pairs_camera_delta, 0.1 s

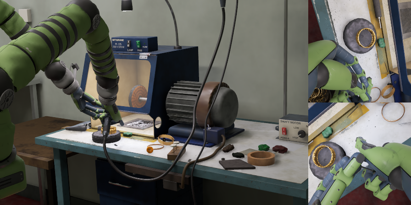R -220 90 1961, -63 53 56, 75 60 27, 0, tips 60 118 89, 22 38 57, 5 34 56. L -176 27 1958, 94 35 2, 28 -72 -64, 7, tips 14 -26 147, 23 -48 142, 6 -47 144. Camera 565, -4 -98 -20

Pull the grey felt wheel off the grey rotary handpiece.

R: position x=+0 y=+4 z=-4 rotation rx=-0.3 ry=-0.1 rz=-0.1 thumb thumb_x=+0 thumb_y=+0 thumb_z=+0 index index_x=+0 index_y=+1 index_z=+1 middle middle_x=+0 middle_y=+1 middle_z=+1 | L: position x=+0 y=-4 z=+5 rotation rx=-0.1 ry=+0.0 rz=-0.1 grip=-6 thumb thumb_x=+1 thumb_y=-12 thumb_z=-1 index index_x=-1 index_y=+3 index_z=-1 middle middle_x=+0 middle_y=+8 middle_z=-4
